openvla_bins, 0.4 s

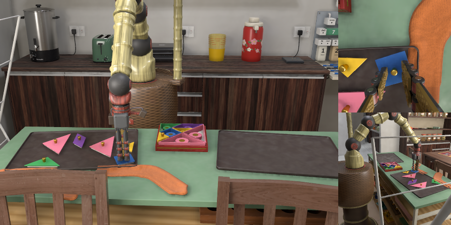R -174 158 1363, 1 93 37, 7 37 -93, 30. Base. Camera 675, 0 -93 -36

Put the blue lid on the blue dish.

128 129 128 128 128 128 1 128 128 128
